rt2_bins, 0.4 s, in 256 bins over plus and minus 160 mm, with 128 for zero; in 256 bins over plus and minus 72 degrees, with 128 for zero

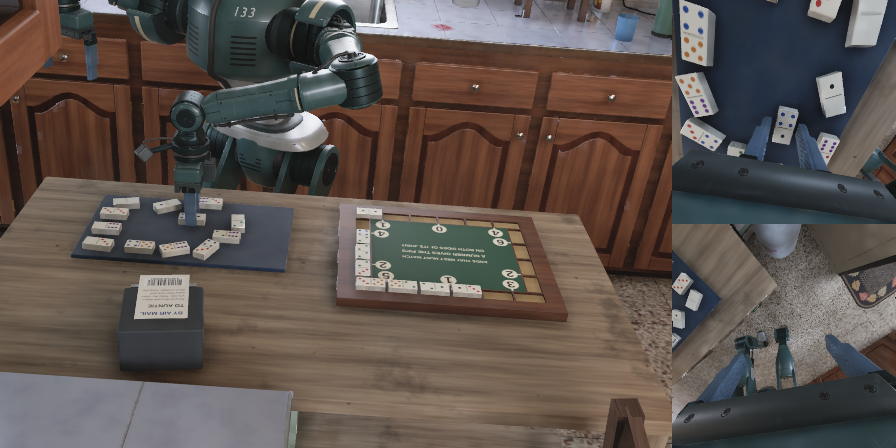R 364 -203 1063, 0 0 -100, 0 -100 0, 110. L 445 165 877, 0 1 -100, -87 -50 0, 35. Base. Camera 1523 1001 1647, -78 -38 -50, -48 88 7

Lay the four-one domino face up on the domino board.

0 128 128 128 128 128 128 0 128 128 128 128 128 128 221 128 128 128
